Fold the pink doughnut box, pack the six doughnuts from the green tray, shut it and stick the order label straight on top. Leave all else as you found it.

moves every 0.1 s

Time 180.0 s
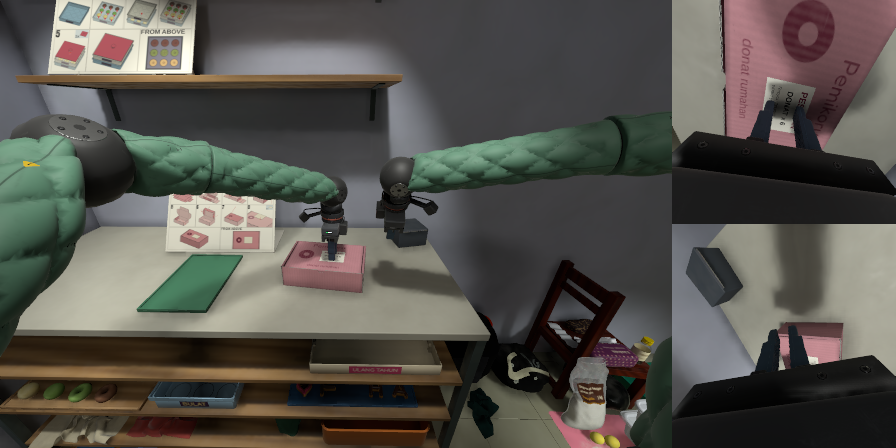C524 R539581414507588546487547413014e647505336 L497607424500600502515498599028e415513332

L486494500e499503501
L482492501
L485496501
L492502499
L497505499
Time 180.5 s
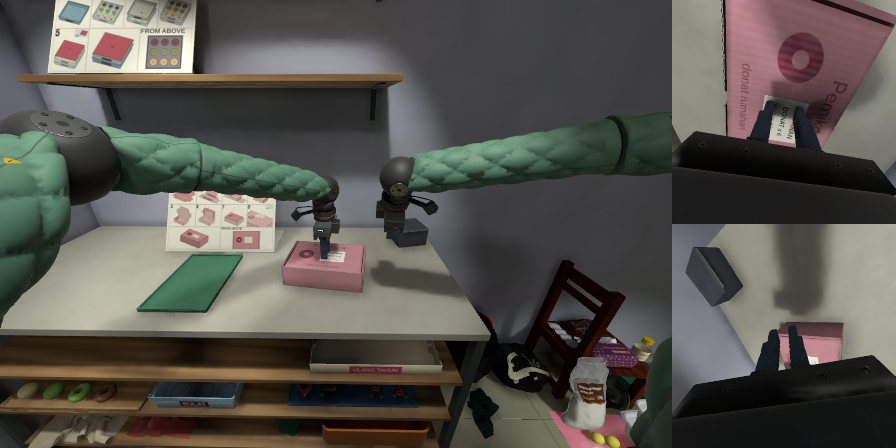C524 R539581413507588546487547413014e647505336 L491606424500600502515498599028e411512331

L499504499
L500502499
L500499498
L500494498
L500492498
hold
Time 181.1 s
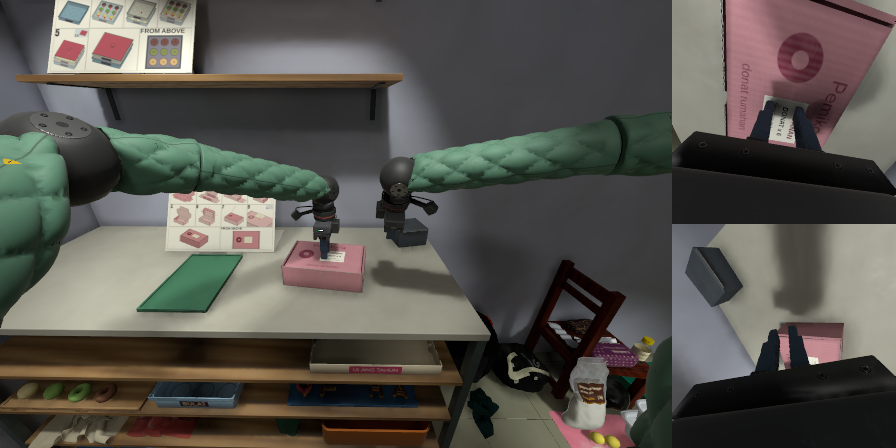C524 R539581413507588546487547413014e647505336 L491605424500600502515498599028e411512331

L499496498
hold
hold
R499499499500500500540 L500490499500500500540e508503503
R499499499500500500540 L499481499500500500540e507499501
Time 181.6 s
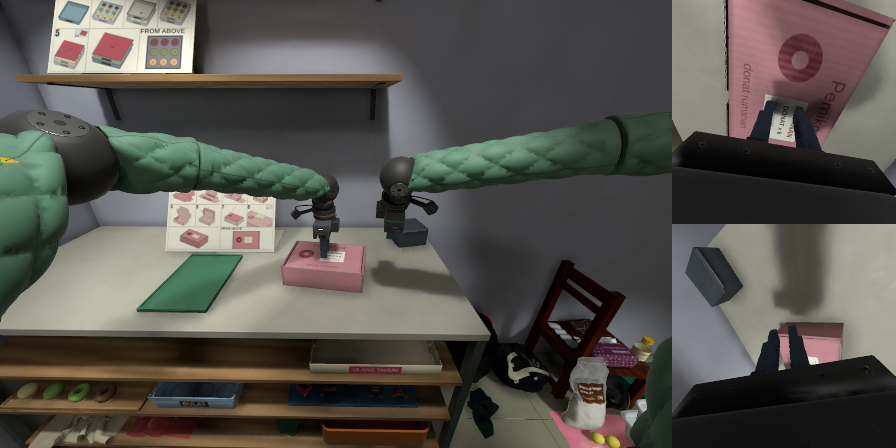C524 R539581413507588546487547413014e647505336 L491604424500600502515498599032e411511330

R500498498500500500540 L494470500500500500540e503496499
R500497498500500500540 L488466502500500500526e499495497
R499498498500500500536 L476461506e494494496
L467461509e490496495
L461464510e488499496
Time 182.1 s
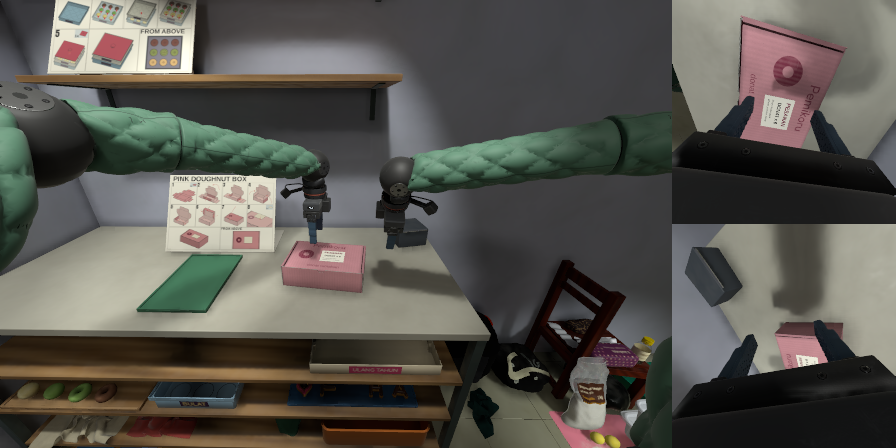C524 R539581413507588546487547412080e647505336 L483587427500600502515498599080e407504326

L462470509e489502497
L468477508e493504499
L473481507e497505501
L480485505e499506502
L487489502e501506503
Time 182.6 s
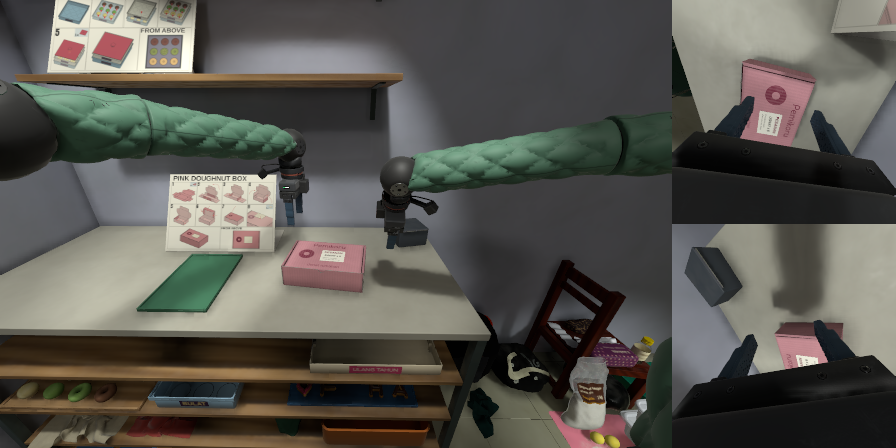C524 R539581413507589546487547412080e647505336 L468576431500600502515498599080e400502323

L493493500
hold
hold
hold
hold
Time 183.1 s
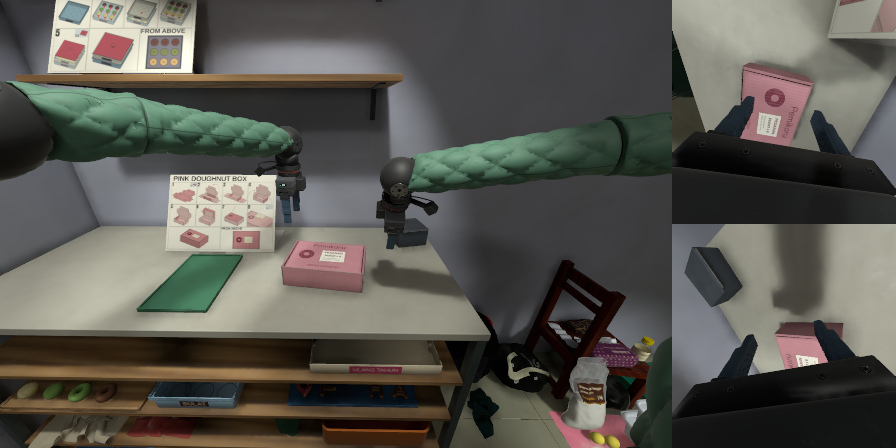C524 R539581413507589546487547412080e647505336 L466575432500600502515498599080e400501323

hold
hold
hold
hold
hold
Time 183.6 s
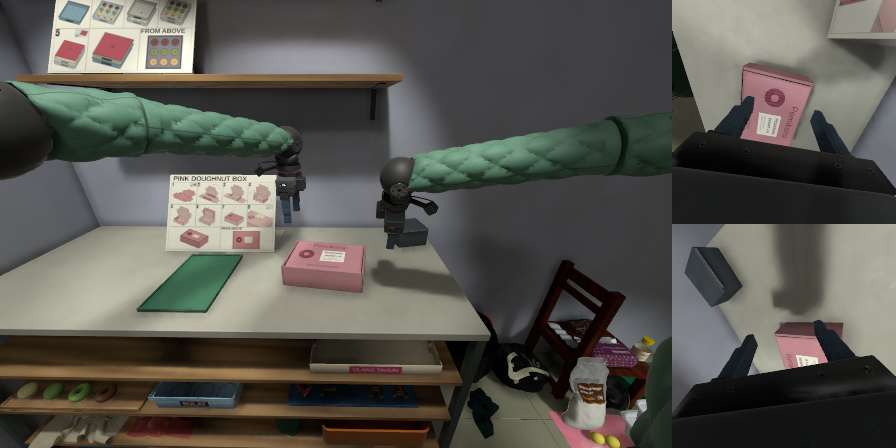C524 R539581413507589546487547412080e647505336 L466575432500600502515498599080e400501323

done
